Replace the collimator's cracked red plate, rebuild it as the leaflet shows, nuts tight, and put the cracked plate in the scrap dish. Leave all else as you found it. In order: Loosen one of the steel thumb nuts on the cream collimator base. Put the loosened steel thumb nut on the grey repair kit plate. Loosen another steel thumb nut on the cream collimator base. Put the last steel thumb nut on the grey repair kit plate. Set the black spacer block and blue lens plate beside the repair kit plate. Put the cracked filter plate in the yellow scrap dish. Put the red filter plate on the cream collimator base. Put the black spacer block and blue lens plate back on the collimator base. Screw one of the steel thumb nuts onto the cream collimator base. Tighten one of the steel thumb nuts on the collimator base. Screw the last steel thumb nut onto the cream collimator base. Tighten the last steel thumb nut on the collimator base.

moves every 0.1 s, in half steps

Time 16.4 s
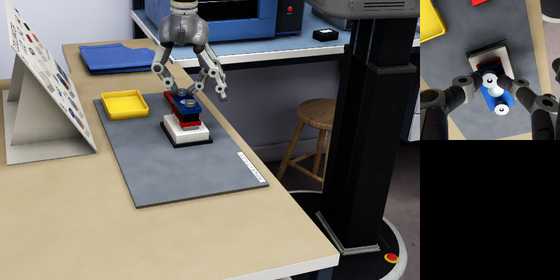C529 R488627550499600500600501495020t500477676i530595677m500520678r470595677e528485603

R500496500501548498500t500498500m500502500
R500496500500588500500t500497500m500503500e522492473
R501498498500604500500t500496500m500503500
R500498500500608500500
R499498502500608500500i500514493m500502500r500513493
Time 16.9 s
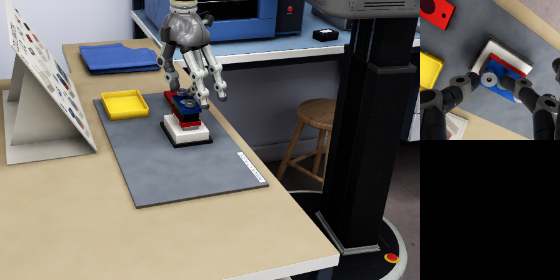C529 R488626550500600500568500426028t500473676i530595677m500524678r470595677e534483597

R500498500500608500500i500518490r500517491e530498466
R500500500500608500500i500518489m500501500r500517490
R500500500500606500500i500513491r500516489
R499500502500606500500i500513490r500512491
R500500500500608500500i500510492r500511491
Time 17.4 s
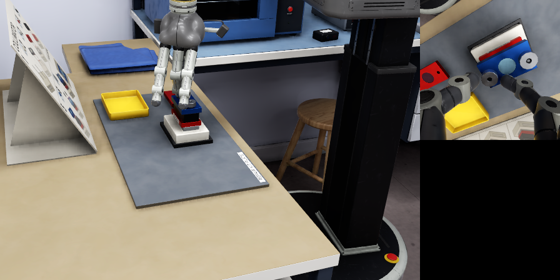C529 R488626550500600500471500404030t500472676i530617663m500526678r470618663e541483588

R500500500500608500500i500507494
R500500500500606500500r500503497e532508462
R499500502500606500500r500504496
R502500501500606500500i500501499
R502500501500608500500
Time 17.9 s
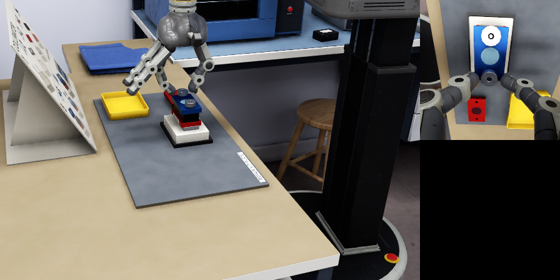C529 R487626550500600500403500478030t500472676i530624657m500526678r470621660e549485579

R500500500500608500500r500503497
R500500500502606501500
R500500500500606500500
R500500500500606500500
R501500503500606500500r500503497e536526458
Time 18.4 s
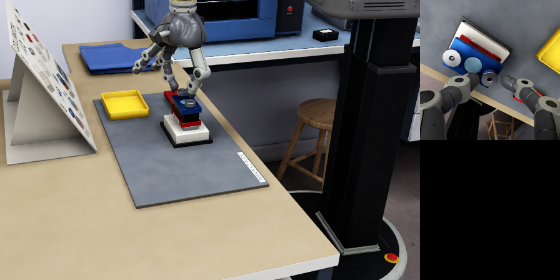C529 R488626550500600500432500573030t500472676i530625657m500526678r470620661e557490569

R502500501500606500500
R502500501500606500500
R499500502502608501500r500503497
R500502500502606501500
R501502498500606500500r500503497
